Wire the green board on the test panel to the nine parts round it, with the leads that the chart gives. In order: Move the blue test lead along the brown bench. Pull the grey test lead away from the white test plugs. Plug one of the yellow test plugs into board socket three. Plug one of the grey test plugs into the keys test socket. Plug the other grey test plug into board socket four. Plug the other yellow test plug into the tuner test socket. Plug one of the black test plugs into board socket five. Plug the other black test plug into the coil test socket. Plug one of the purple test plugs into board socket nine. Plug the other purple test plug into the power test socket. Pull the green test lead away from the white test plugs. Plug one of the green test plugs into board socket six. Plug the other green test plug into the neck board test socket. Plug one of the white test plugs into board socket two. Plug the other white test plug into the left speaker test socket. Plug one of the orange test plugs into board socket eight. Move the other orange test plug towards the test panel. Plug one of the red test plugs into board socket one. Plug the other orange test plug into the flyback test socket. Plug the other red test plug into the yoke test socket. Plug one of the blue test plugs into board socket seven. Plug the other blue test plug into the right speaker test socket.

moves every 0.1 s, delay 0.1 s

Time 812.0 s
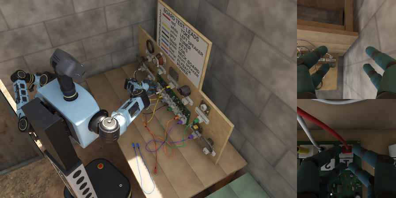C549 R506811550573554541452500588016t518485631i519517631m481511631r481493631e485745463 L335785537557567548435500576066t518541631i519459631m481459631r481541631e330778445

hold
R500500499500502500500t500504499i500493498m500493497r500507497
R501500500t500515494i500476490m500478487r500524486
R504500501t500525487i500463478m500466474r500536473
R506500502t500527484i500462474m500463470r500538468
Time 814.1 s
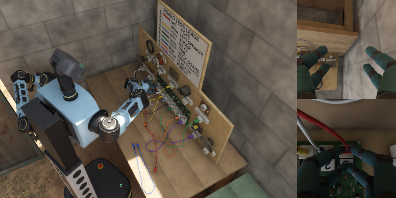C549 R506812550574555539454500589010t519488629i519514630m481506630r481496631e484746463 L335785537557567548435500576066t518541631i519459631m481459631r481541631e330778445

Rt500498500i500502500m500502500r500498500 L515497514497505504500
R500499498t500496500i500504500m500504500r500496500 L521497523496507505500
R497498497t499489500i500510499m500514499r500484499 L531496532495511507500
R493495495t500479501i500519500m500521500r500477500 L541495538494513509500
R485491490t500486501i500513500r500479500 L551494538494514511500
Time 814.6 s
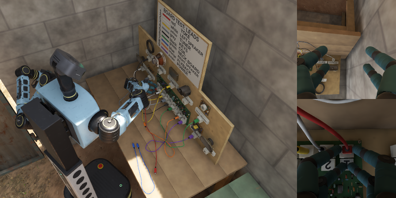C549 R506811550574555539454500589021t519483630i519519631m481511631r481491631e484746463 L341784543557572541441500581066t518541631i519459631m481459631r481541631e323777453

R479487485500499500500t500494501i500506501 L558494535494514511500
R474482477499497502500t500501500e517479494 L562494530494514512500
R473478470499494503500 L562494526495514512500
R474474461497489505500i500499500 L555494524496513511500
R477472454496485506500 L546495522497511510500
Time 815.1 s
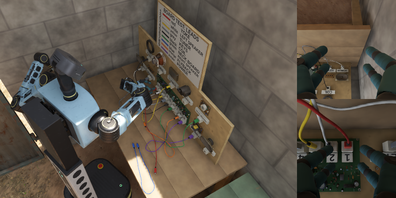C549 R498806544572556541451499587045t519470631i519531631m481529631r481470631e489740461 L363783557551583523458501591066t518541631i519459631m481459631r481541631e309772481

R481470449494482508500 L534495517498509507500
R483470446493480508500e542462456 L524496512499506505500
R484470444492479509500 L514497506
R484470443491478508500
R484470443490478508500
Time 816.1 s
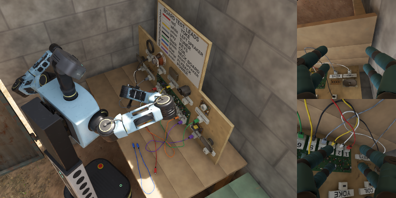C549 R484786505532577556413500549044t519470631i519530631m481530631r481470631e516716423 L377781564545588515469500595066t518541631i519459631m481459631r481541631e306763502

R508517460489477505500
R512524462488477504500e504510450
R513528462488478503500e504521450
R513530462488478502500e502527454
R513531461488478502500e499526459
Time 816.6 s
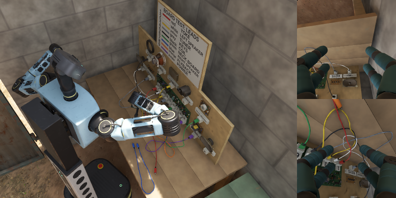C549 R486791491513585551403500523044t519470631i519530631m481530631r481470631e519718402 L377781564545588515469500595066t518541631i519459631m481459631r481541631e306764503

R513530462488478501500e497524464
R512528465489479500500e496518472
R510525469490481499500e496517478
R508519476492485499500
R505514482494490499500
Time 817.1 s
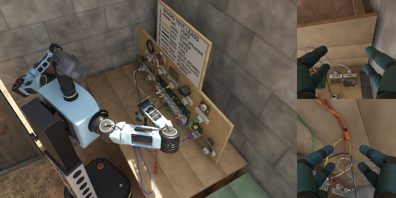C549 R491804475497593538400500492044t519470631i519530631m481530631r481470631e518727387 L377781564545588515469500595066t518541631i519459631m481459631r481541631e306764503

R503507490497494499500
hold
hold
R500500498
hold
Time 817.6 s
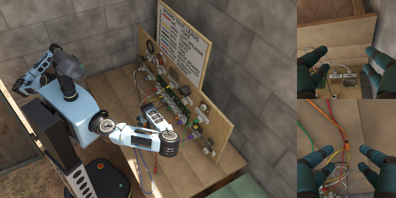C549 R492808471495594532402500482044t519470631i519530631m481530631r481470631e517729385 L377781564545588515469500595066t518541631i519459631m481459631r481541631e307764503

R500500499
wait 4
R500500499
hold
hold
R499502501503500501500t500505500i500495500m500495500r500505500
R499503503507499502500
R498505506513499503500t500505500i500495500m500495500r500505500
R497507509518498504500t500505500i500495500m500495500r500505500
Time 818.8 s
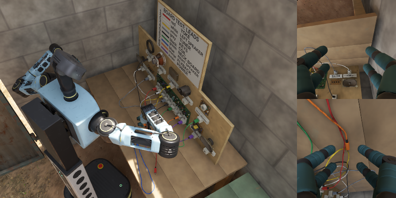C549 R492809472493593536402500482037t519474631i519527631m481526631r481473631e517730384 L377781564545588515469500595066t518541631i519459631m481459631r481541631e306764503

R497508510522498504500t500505500i500495500m500495500r500506500
R497509511524498505500t500505500i500495500m500495500
R497509510524498505500t500505500i500495500m500495500r500505500
R497510510524498505500t500505500i500495500m500495500r500506500
R497510510524498505500t500505500i500495500m500495500
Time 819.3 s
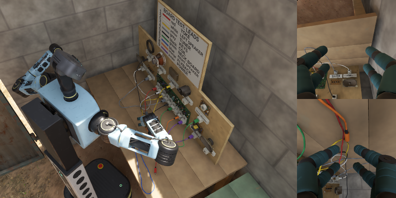C549 R491812477487579560402500479023t519481631i519520631m481520631r481480631e515734378 L377781564545588515469500595066t518541631i519459631m481459631r481541631e307764503

R497511510524498505500t500505500i500495500m500495500r500505500
R497511509522498505500t500505500i500495500m500495500r500506500
R496513508519498505500t500505500i500495500m500495500
R496514505513498504500t500505500i500495500m500495500r500506500
R497515503t500505500i500495500m500495500r500506500
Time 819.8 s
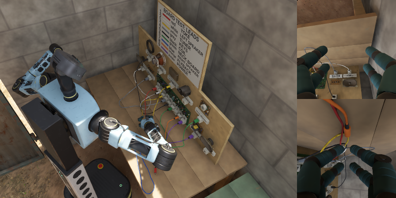C549 R490816482481557580403500477008t519489631i519513631m481513631r481488631e513741375 L377781564545588515469500595066t518541631i519459631m481459631r481541631e306764503

R499513501t500505500i500495500m500495500r500506500
R500510501502500500500t500505500i500495500m500495500r500505500
R499506501t500503500i500495500m500495500r500504500
R500503500t500507497i500489495m500490495r500511495
Rt500510495i500484492m500484492r500516492
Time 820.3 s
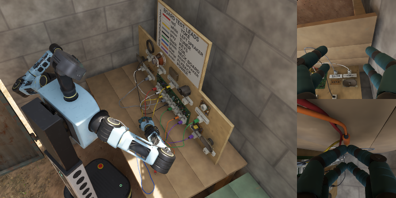C549 R490820483479553582403500476000t519494631i519508632m481507632r481494632e512748375 L377781564545588515469500595066t518541631i519459631m481459631r481541631e306764503

R500500499t500504498i500494497m500494497r500507497
Rm500495498
Rt500503499r500506498
Rm500495498
Ri500495498
R499501499m500495498r500505497
R499502499
R500503499t500503498
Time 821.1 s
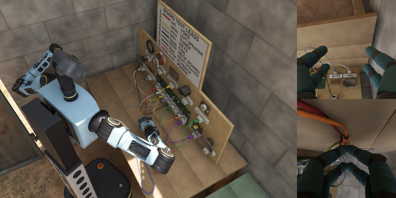C549 R490821483480553582403500476000t519495631i519507631m481507631r481494632e511749375 L377781564545588515469500595066t518541631i519459631m481459631r481541631e307764503

R500504499m500496498
R500504500t500502499
R500504499t500502499
R499504499t500507496i500489494m500489494r500512494
hold
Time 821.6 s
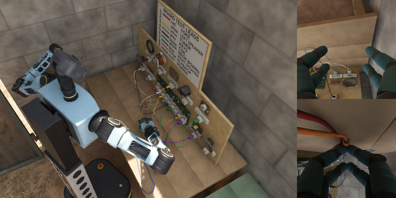C549 R490822483479553582403500476000t519495631i519507631m481507631r481494631e511750375 L377781564545588515469500595066t518541631i519459631m481459631r481541631e307764503

R500499499t500507497i500490495m500490495r500511495
R500499499i500489495m500489495
Rt500508497i500487495m500488495r500513494
Rt500509497m500487495r500514494
Rt500510496i500485493m500486494r500515493
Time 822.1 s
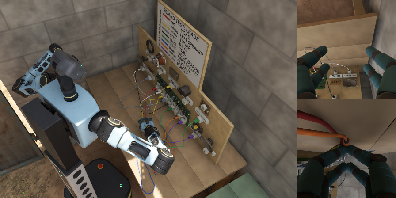C549 R490822483480553582403500476000t518495630i519507631m481506631r481495631e511750375 L377781564545588515469500595066t518541631i519459631m481459631r481541631e306764503

Ri500484492m500485492r500516492
Rt500511495i500483491m500483491r500517491
R499500500t500512494i500482490m500482490r500518490
R497500499499500500500i500480490m500481490r500519489
R493501499497500499500t500513493i500479489m500480489r500521488
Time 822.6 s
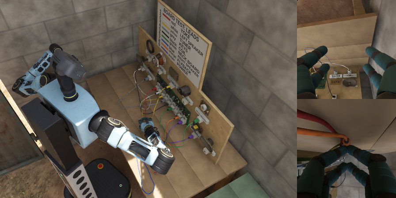C549 R490822483480553582403500476000t518496631i519507631m481506631r481495631e511750375 L377781564545588515469500595066t518541631i519459631m481459631r481541631e307764503

R490501498495500499500t501514493i500478488m500479489
R487501498494500499500t501515492i500478487m500478487r500523486
R485501498493500499500t501512494i500481490m500482490r500519489
R484502497493500499500i500482490m500483491r500518490
R485503497493500499500i500481489m500481490r500519489
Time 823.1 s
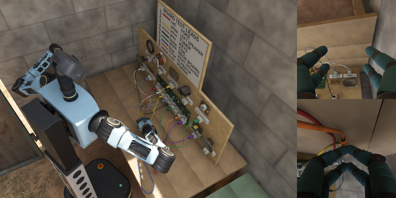C549 R486822482481559579403500476000t517496630i519506631m481506631r481495631e512749376 L377781564545588515469500595066t518541631i519459631m481459631r481541631e307764503

R488501498494500499500t501513493i500480488m500480489r500521488
R490500498t500514493i500479488m500479488r500522487
R494499498497500499500t500514492i500477487m500478487r500523486
Ri500478487r500522486
Rt500507496i500487493m500488493r500513493
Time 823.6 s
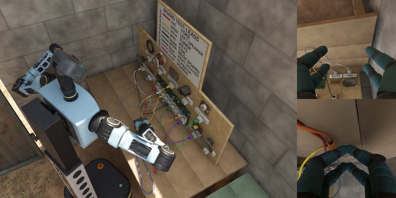C549 R482822482482564575403500476000t518496630i519506631m481506631r481495631e513749378 L377781564545588515469500595066t518541631i519459631m481459631r481541631e306764503

Rt500501499i500497498m500497498r500504498
Rt500501499m500497498r500503498
Rt500501499i500497498m500497498
Rt500501499i500497498m500497498r500503498
Rt500496500i500502499m500502499r500497499
Rt500488500i500510500m500510500r500489500
Rt500485501i500514501m500514501r500485501
Rr500487501
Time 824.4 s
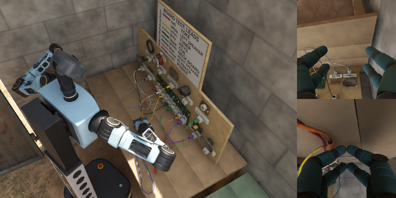C549 R482822482482565574403500476000t518492630i519508630m481508630r481493630e513749378 L377781564545588515469500595066t518541631i519459631m481459631r481541631e307764503

Rt500495500i500506500m500506500r500493500
Ri500502500m500502500
hold
R499499500t501500501
Rt501501501i500499500m500499500r500501500
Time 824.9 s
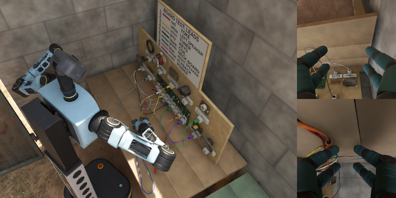C549 R482822482482565574403500476025t518480631i519520631m481520631r481480631e513749378 L377781564545588515469500595066t518541631i519459631m481459631r481541631e307764503

hold
R500499499t500502500
Rt500501500m500499500
hold
Rt500499500
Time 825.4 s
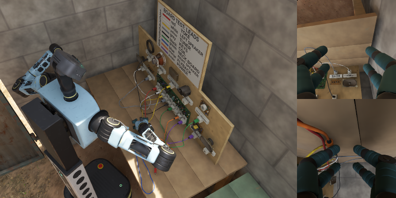C549 R482822482482565574403500476022t519481631i519520631m481520631r481480631e513749378 L377781564545588515469500595066t518541631i519459631m481459631r481541631e307764503

hold
hold
hold
hold
hold
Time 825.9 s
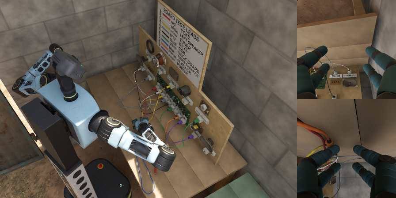C549 R482822482482565574403500476023t519481631i519519631m481519631r481481631e513749378 L377781564545588515469500595066t518541631i519459631m481459631r481541631e307764503

Re497505496
Re494509491
Re491514489
Re489516488
R500499499e488516486
